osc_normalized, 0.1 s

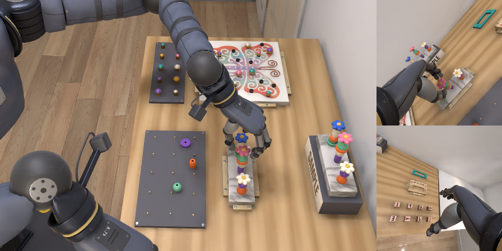R 587 -185 243, 0 0 -100, 100 0 0, 96, tips 15 -12 123, 21 106 124, 4 106 125, -13 107 122, -28 104 102. L 625 232 102, 0 0 -100, -100 -9 0, 36, tips 16 -22 124, 24 -72 125, 6 -73 126, -10 -40 63, -21 -39 57. Camera 782 -426 890, -28 62 -73, 91 41 0

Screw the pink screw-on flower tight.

[0.000, 0.000, 0.000, 0.000, 0.000, 0.000, -1.00, 0.000, 0.000, 0.000, 0.000, 0.000, 0.000, 0.000, 0.000, 0.000, 0.000, 0.000, 0.000, 0.000, 0.000, 0.000, 0.002, 0.003, 0.001, 0.003, 0.001, 0.318, 0.27, 0.000, 0.000, 0.000, 0.000, 0.000, 0.000, 0.000, 0.000, 0.000, 0.001, 0.001, 0.007, -0.001, 0.001, 0.008]
